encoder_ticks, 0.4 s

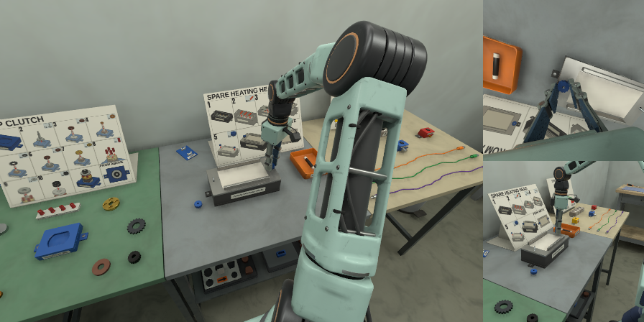R joints 38 38 27 91 -19 55 -40, 540 -179 95, 1 1 -100, -56 83 0, 26. Torso joints 357. Base. Camera -1 110 650, 71 -22 -67, -30 -95 0
2484,2483,2351,3081,1833,2676,1597,26,357,0,0,2048

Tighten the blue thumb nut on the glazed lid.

2390,2468,2218,3075,1928,2665,2123,18,357,0,0,2048
